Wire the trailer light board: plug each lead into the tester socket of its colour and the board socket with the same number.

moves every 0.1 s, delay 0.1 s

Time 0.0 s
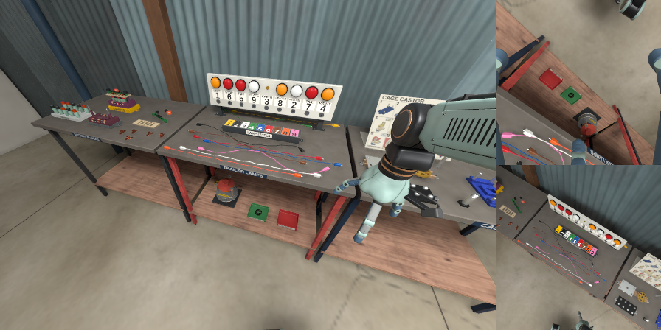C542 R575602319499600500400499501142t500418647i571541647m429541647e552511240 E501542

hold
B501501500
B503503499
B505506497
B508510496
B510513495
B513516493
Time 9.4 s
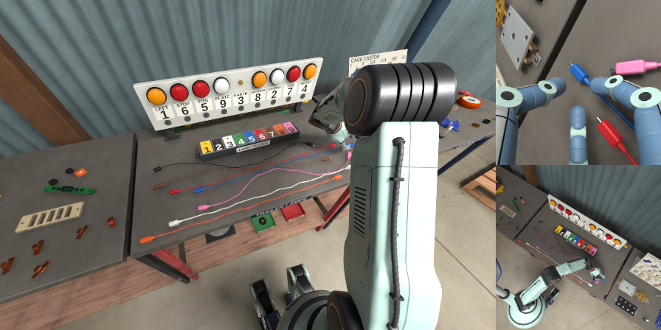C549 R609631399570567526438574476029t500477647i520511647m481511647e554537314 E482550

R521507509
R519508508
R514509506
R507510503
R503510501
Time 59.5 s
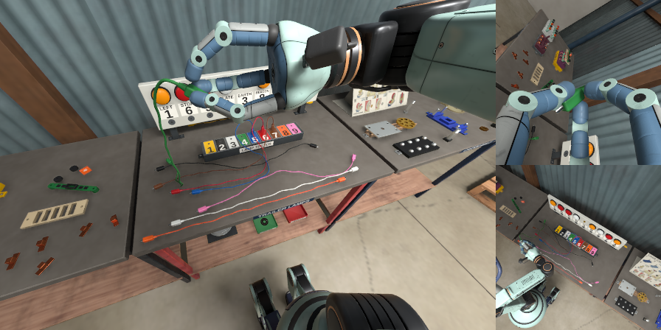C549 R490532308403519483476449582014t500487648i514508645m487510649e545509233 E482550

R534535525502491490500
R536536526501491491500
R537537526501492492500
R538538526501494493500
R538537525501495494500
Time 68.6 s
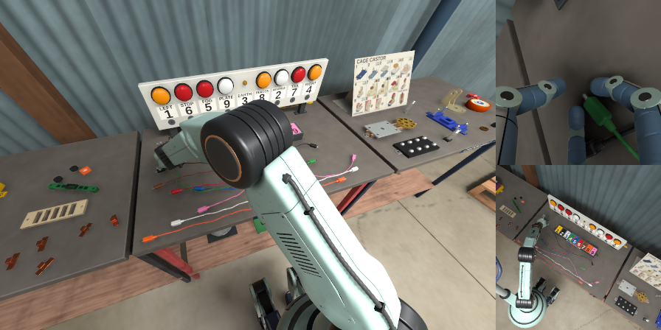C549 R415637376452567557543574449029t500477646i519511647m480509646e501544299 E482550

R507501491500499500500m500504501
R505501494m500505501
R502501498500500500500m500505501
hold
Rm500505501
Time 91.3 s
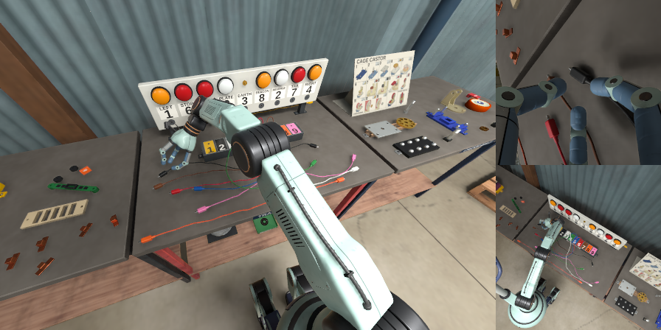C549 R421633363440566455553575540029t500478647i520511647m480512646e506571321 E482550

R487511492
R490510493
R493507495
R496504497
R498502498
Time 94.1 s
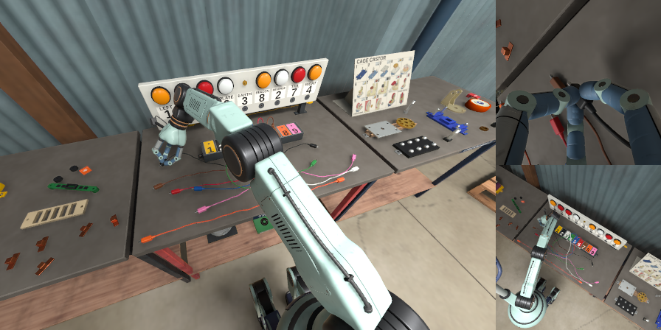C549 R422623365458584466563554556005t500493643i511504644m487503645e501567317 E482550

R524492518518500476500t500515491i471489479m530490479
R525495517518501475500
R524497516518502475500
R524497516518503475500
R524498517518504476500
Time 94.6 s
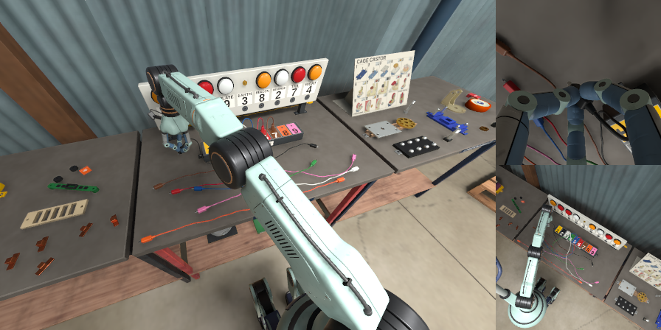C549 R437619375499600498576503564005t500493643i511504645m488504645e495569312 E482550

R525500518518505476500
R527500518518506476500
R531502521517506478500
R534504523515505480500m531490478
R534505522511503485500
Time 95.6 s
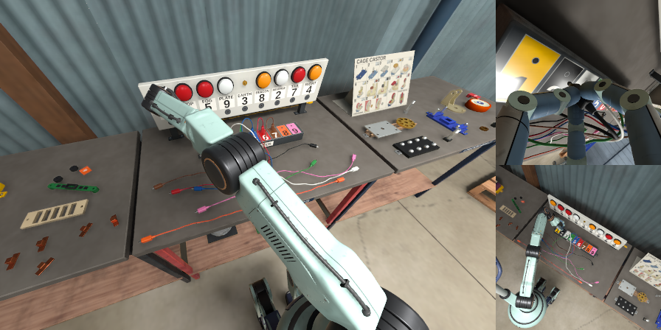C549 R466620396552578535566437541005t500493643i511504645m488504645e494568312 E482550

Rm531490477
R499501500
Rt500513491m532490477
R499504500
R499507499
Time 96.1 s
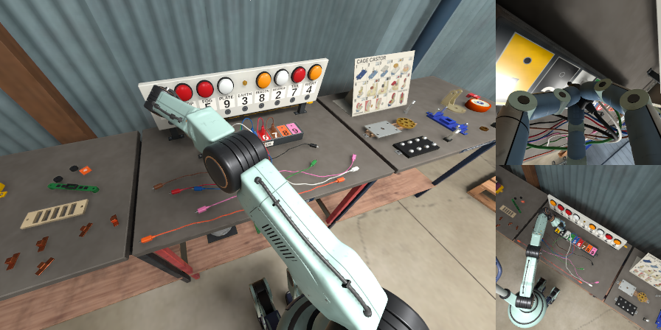C549 R466621396552578535566437541005t500493643i511504645m488504645e494568312 E482550

R499508499501500500500i469490477m532491477
R500508500t500513492
R500507500m531491478
R500506500
R500506500
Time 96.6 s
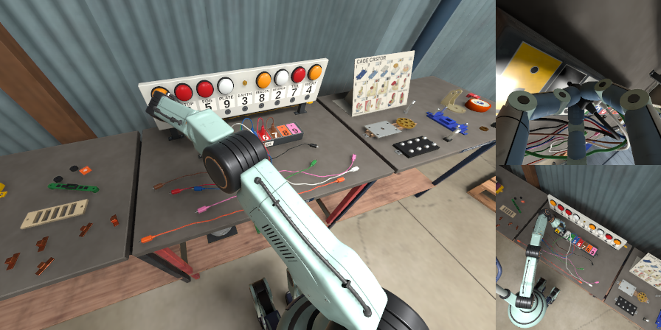C549 R466625396552577536566437540005t500494643i511504645m488504645e494568312 E482550

R500508500i470490478
R500509500t500512493
R500510500t500511493
R500512500
R501513500
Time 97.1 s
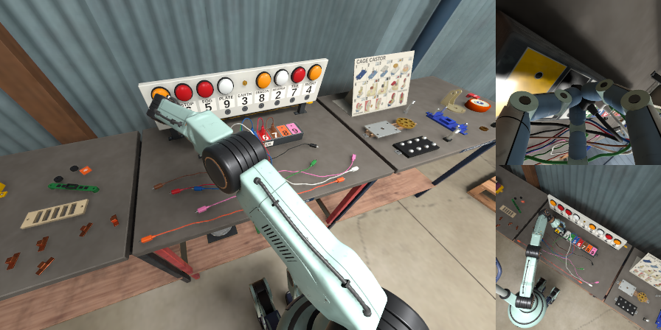C549 R466627396552577537566437540005t500495642i511506645m488506645e494568312 E482550

hold
R500509501t500512491i473484479m528484479
hold
hold
R501506501m528485479
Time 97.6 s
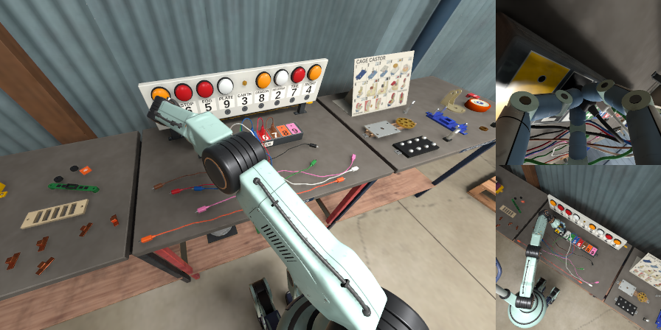C549 R466627396552577537566436540004t500496641i511506644m488506645e494569312 E482550

R501503501
R500501501
R500499501t500513491
R500499500i473486480
hold
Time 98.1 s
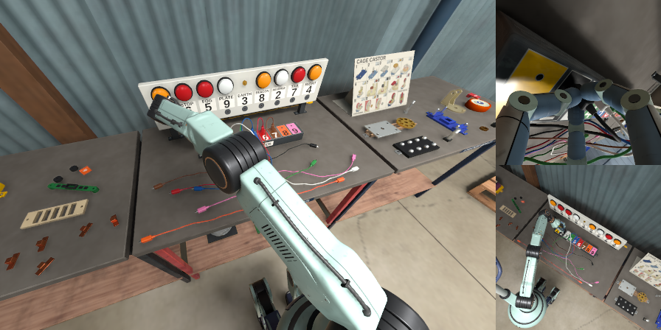C549 R466627395552577536566437541004t500495642i511504644m487504645e494568312 E482550

hold
R500500500t500507495i485493491m516493491
Rt500500499i499500500m501500500
Rt500498500i502501500m498501500
R499500500t500497500i503502500m497502500
R499498500t500491502i506504500m495504500
R499496499t500488503i507505501m494506500
R497491496498497498500t500489504i505504502m497505501
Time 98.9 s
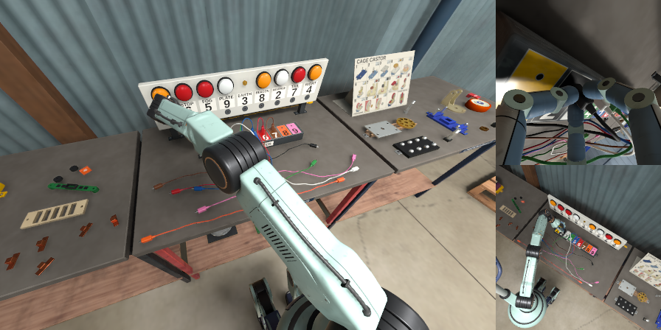C549 R466626395552577536566437541020t500485644i517508645m481508646e494568311 E482550

R496486494496493496500
R499480491493488493500t500496502
R504477488490485490500i500501500
R511477485487483487500
R518480484485481486500t500499500
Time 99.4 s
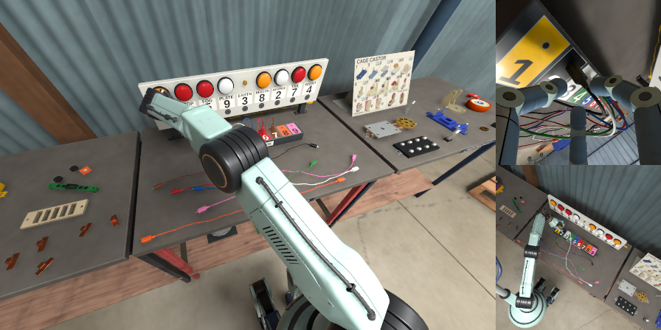C549 R467616390555575537544436563029t500478647i519511646m480511646e495559307 E482550

R525483484484481486500
R529486484483481485500
R532490485483481485500
R535492485483481486500
R538493484482481487500
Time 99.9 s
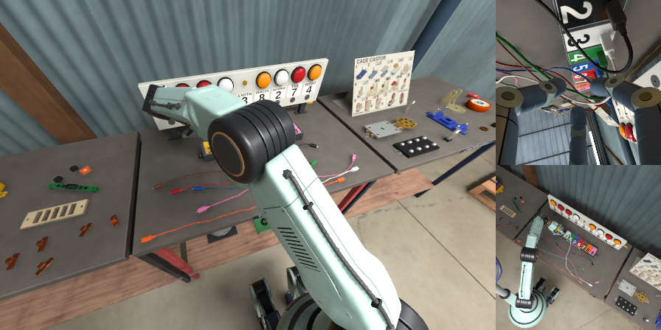C549 R481609382561570537504451587030t500477647i519511646m480511646e506542301 E482550

R540494484482481487500
R541495484482481487500
R542496483481481487500
R543498484481482488500
R543500484482482489500
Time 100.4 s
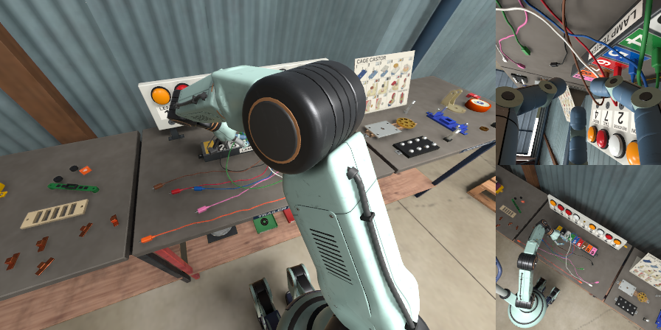C549 R504606374564567537462486591030t500477647i519511646m480511646e520527293 E482550

R544501483481482488500
R544502482480482488500
R544504483480483489500
R546506483480483489500
R546508482480484489500
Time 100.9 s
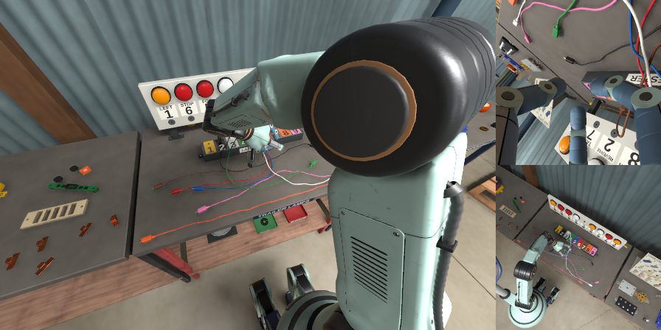C549 R528608365566566536435526571030t500477647i519511646m480511646e532518284 E482550

R547509482479484489500
R547510482478485489500
R546512483478485489500
R546515483478485490500
R546517483478486491500
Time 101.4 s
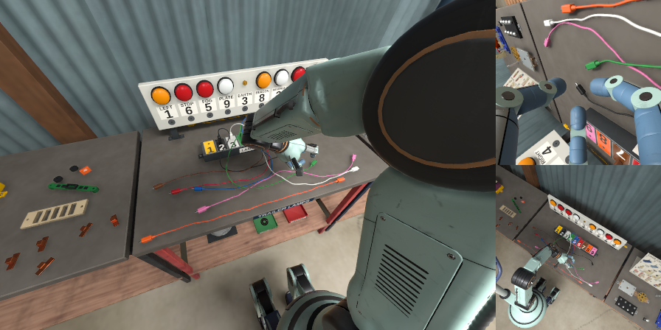C549 R554614355569566530428561532030t500477647i519511646m480511646e540515279 E482550

R543519485478486492500
R538521488480487493500
R530523491483489495500
R523522494487490497500
R515520497490492498500
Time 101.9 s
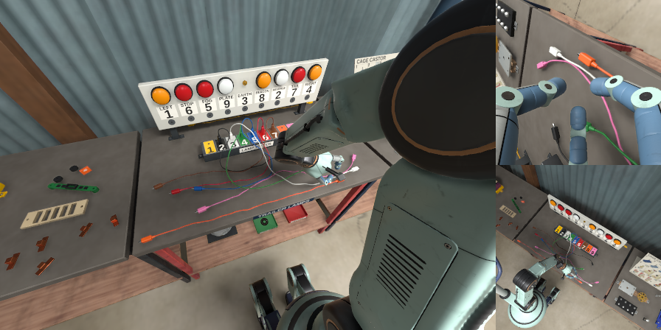C549 R574625349571567524434574490030t500477647i519511646m480511646e542516282 E482550

R509517499493494499500
R504510500497496500500
hold
hold
hold
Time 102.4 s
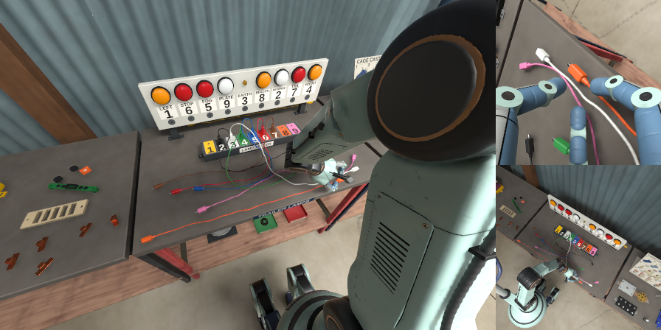C549 R578631348570568524436574478030t500477647i519511646m480511646e542517285 E482550

hold
hold
R506504502
R513508505
R517511506500499499500
R517512506
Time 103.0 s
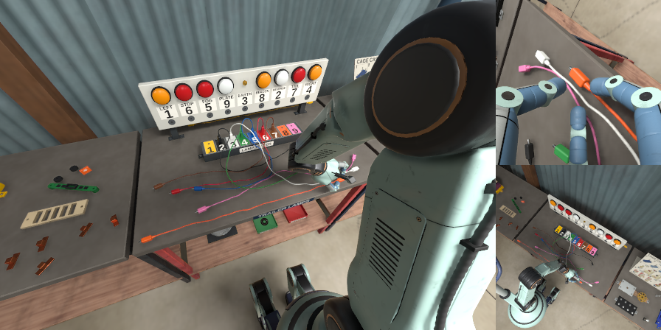C549 R583635350570567524437574478030t500477647i519511646m480511646e543518288 E482550

R515511505
R512509504
R508507503
R505505501
hold
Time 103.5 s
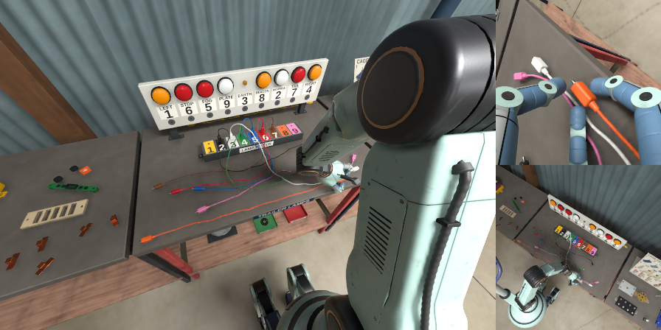C549 R588638352570567525437574478029t500477647i519511646m481509646e545521293 E482550

hold
R501501500m499503501
hold
Rt500502500i499500500m500503501
R500502500t500512500i490494500m509497501
R500503500m509496501
R501504500t500503498i496498498m504500499
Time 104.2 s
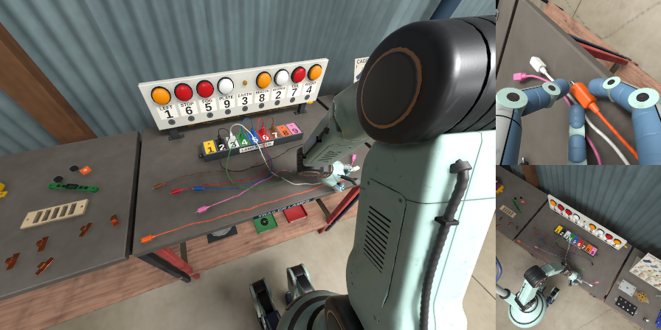C549 R588639352570567525437574478014t500486647i514508647m485506647e545521294 E482550

R501504500t500512494i485492492m515494492
Rt500519490i476487484m525489485
R500503500t500523488i471484479m530487480
R500503500t500520487i470485477m530487478
Rt500519488i471486479m529488479
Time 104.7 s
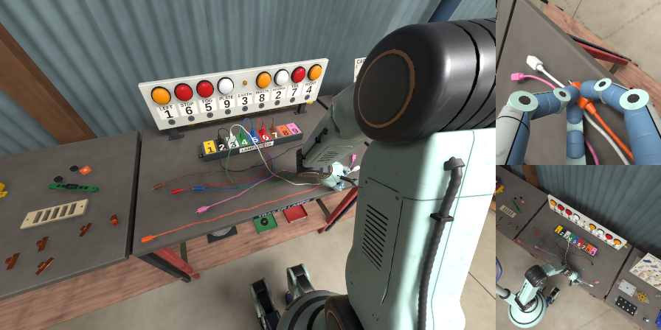C549 R588639352570567525437575478005t500493644i511503645m488502645e545522295 E482550

R500504500t500517489i473487481m528489481
Rt500516490i474488482m527490482
Rt500516491i475489483m525491484
Rt500515491i476490484
Rm524492485
Rt500514492i477490485
Ri478491486m523492486
R500497500499501501500
R498488501499502501500
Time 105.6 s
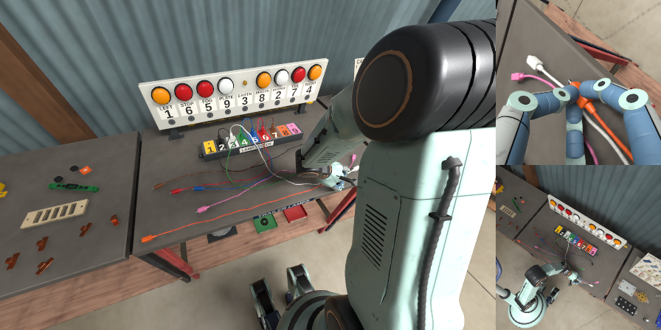C549 R588639352570567524437574478005t500493644i511504645m488502645e544522294 E482550

R495476505499506502500t500512493m522493487
R492466510500510503500i479491487
R490467519500514507500t500511494i480491488m521493488
R487473529500517511500t500510494m520494488
R486481537500519515500i481491488m520494489
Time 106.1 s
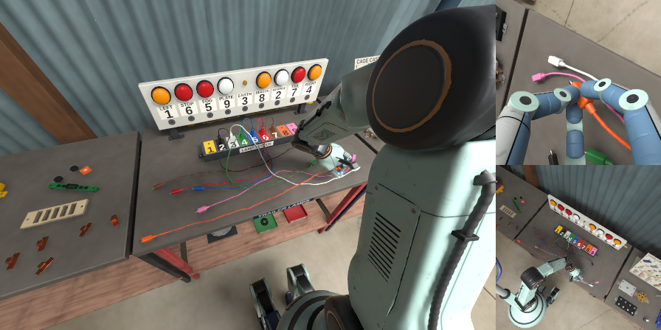C549 R583624360567574510427567492005t500493644i512504646m488502645e545519290 E482550

R485489541500519517500m519494489
R486494542501517519500t500509495i482492489m519494490
R487496542502516521500m518494490
R487497542503514523500
R487498542503511525500t500508495i482493490m518495490
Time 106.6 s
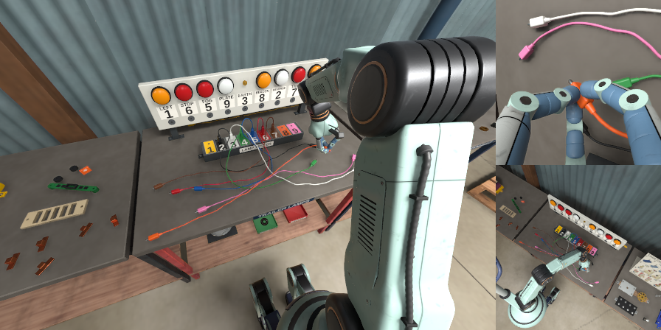C549 R573621384531595493407532521005t500493644i512504646m487502646e549529306 E482550

R488498542504508526500i483493490
R489498541504506526500
R488498540505504527500t500508496m517495491
R488499540506502527500
R486500538508499528500
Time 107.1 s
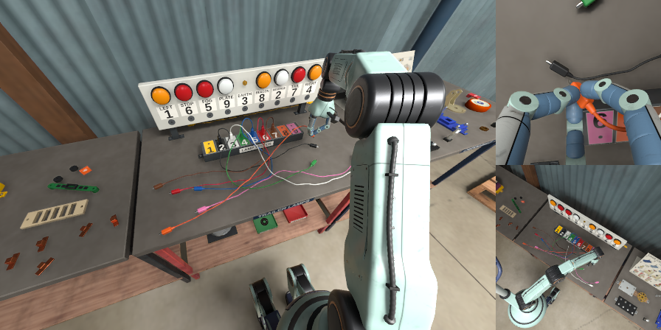C549 R564619406482598500406483528006t500493644i512504646m487502646e559545320 E482550

R483501536509497527500t500508495
R479501531510495525500
R473503526509495523500t500507496i484493491m516495492
R470505518508496519500
R470506511506497515500m516495491
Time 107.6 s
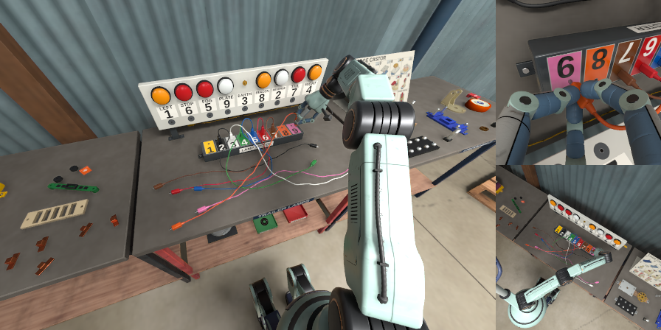C549 R551620419447584509417446516006t500493644i512504646m487502646e566560329 E482550

R472505506504498511500
R478504502502499507500
R485503500
hold
hold
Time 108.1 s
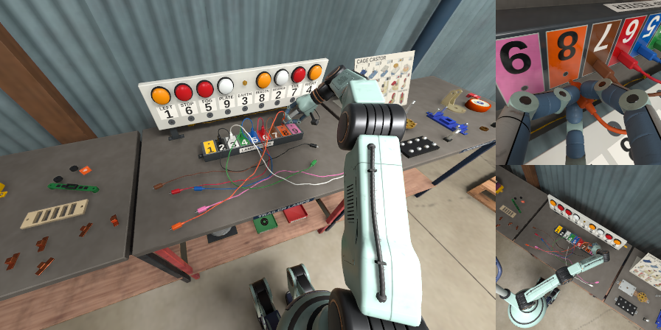C549 R541621421437577511424436512006t500493644i512504646m487502646e564561330 E482550

hold
R501501500501500501500
R500503500t500513492i476489484m523491485
R500505500502500502500t500519487i470485477m530487478
R500506500502500503500i470485476
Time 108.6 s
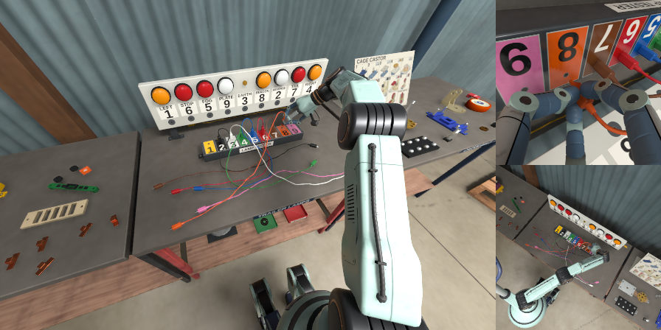C549 R541623421435575513426434511004t500494644i511504646m488501645e565560329 E482550

R501506500502501503500m530488477
R501506500
R500505500501500500500
R500506499m530488478
R499507500
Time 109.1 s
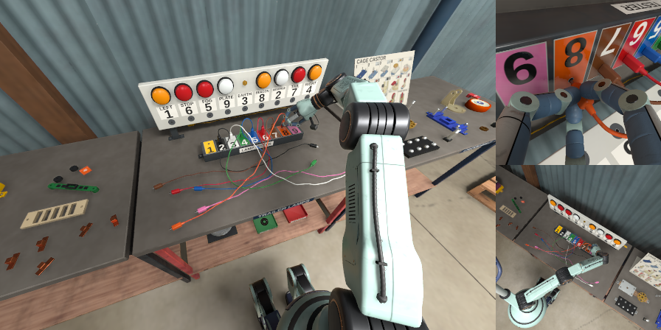C549 R541625421434574515427433510004t500495643i511504645m488501645e565560329 E482550

R499509500
R499511501
R498513501
R498512501
hold
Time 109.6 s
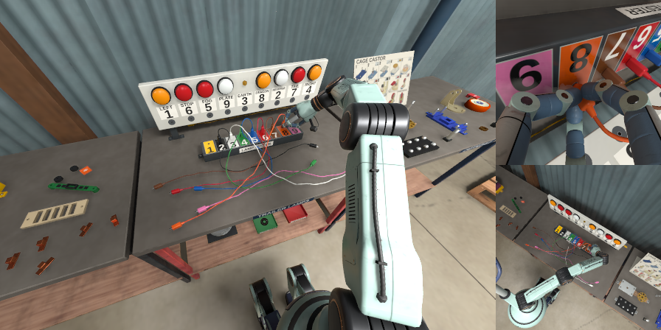C549 R542626421434573515427432509003t500496642i511506645m488502645e565561330 E482550

hold
hold
R497510501
hold
R497511501
R497513501
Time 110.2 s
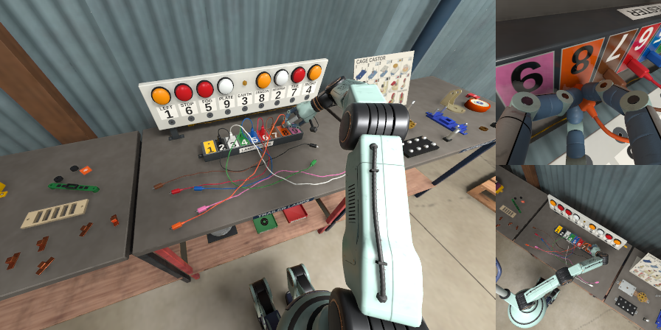C549 R542627421434573515427432509003t500497642i511506645m488503645e565561330 E482550

hold
hold
R497509501
R497505501
R497502501
R498499501
